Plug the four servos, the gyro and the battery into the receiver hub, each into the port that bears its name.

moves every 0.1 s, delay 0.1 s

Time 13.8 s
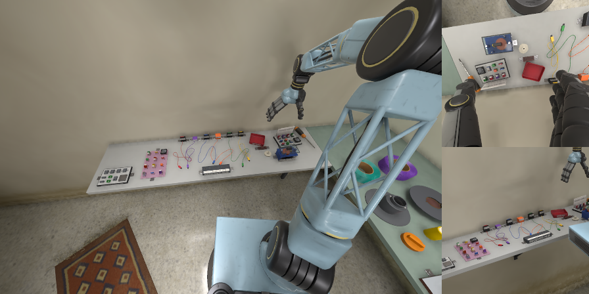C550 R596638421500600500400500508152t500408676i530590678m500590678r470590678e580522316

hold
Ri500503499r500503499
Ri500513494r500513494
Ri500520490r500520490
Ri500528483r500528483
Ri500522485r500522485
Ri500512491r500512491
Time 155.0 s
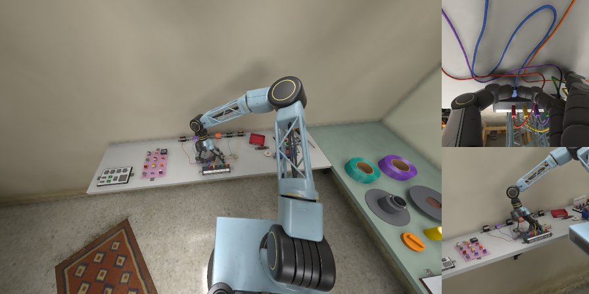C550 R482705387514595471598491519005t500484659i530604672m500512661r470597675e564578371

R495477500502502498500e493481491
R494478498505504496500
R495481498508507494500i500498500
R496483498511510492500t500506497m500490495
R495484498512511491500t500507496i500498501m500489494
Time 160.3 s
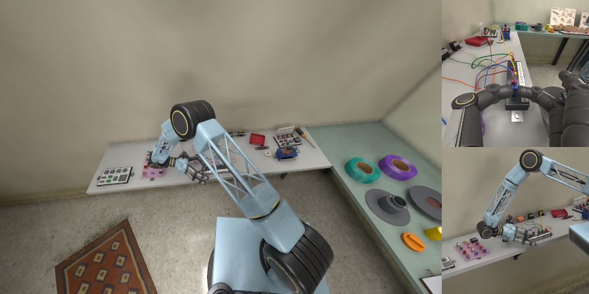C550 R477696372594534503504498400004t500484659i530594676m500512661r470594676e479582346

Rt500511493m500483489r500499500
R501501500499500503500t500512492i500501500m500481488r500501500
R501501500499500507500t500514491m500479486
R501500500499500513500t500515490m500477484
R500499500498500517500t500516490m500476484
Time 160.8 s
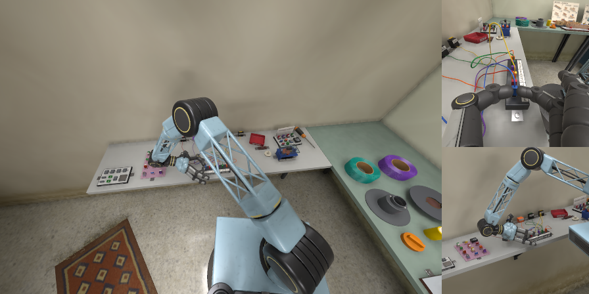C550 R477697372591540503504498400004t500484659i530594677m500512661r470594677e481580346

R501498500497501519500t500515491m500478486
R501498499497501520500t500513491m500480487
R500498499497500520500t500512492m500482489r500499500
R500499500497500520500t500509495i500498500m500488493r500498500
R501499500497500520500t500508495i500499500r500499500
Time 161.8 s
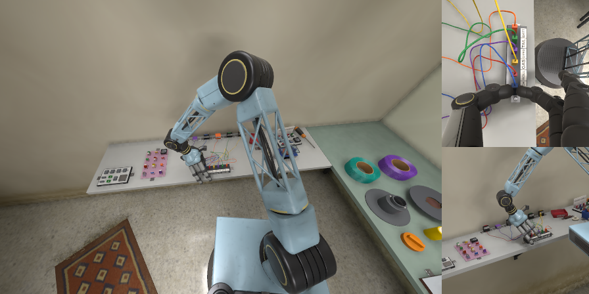C550 R476696372542591497507494400004t500484659i530594677m500512661r470594677e519549347

R503500500497500520500t500511493m500483490
R503500500497500519500t500513492m500481488
R502501500498500515500t500514491m500479486
R501501500499500510500t500515490m500477484
R500502500499500506500t500516490m500476484
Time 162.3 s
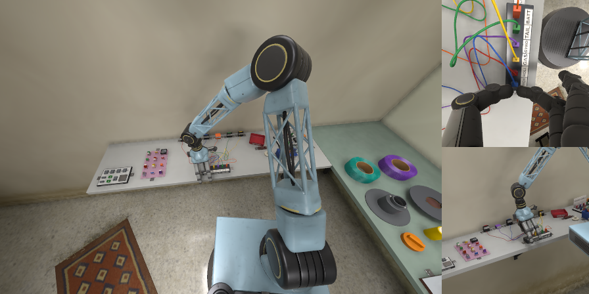C550 R477696372512599495509494401004t500484659i530594676m500512661r470595676e539542346

R500502500
hold
hold
R500502500499500505500
R500502500498500511500
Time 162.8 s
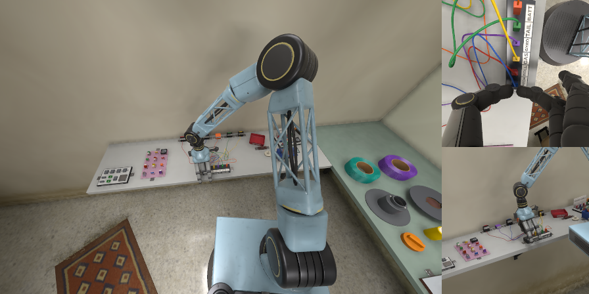C550 R476696372507600494510494401004t500484659i530594676m500512661r470595676e543542346

R501502499497500514500
R500502499498500515500
R499502499498500513500
R500502499498500509500
R500502500499500505500
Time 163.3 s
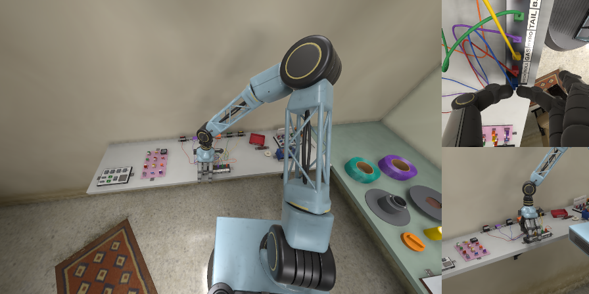C550 R476696372484598492511494401004t500484659i530594676m500512661r470595676e559543348

hold
hold
hold
R501503499
R500505499
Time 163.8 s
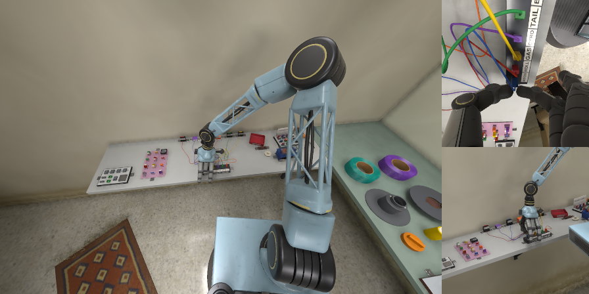C550 R476696372481598492511494401004t500484659i530594676m500512661r470595676e563544349

R500507500
R501509499
R502510499
R502510499
R502509499
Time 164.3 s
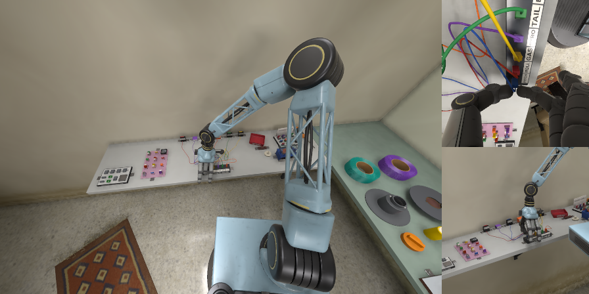C550 R475697372480598492512494401005t500484658i530594676m500512661r470595676e563545350

R502509499
hold
hold
R502507499
hold
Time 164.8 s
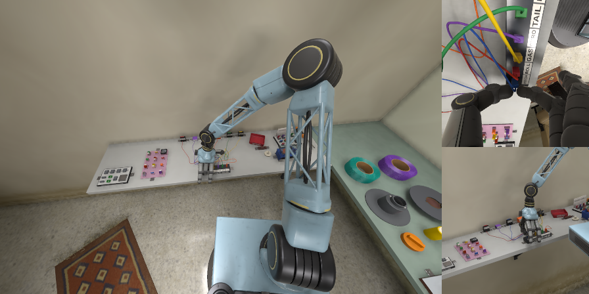C550 R475698372480598492512494401004t500484658i530594676m500512661r470595676e562546350

R502508499
hold
hold
R503506499499500501500t500508496m500487493
R503504499499500502500t500500499m500499500
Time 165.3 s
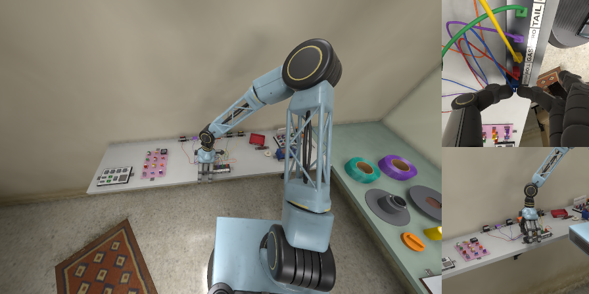C550 R475698372480598492512494401005t500484658i530594676m500512661r470595676e562546350

Rt500499500m500501500
hold
Rt500499500
Rt500498501i500502499m500503501r500502499
Rt500494501i500504498m500507501r500504498
Rt500490502i500516491m500512501r500515492
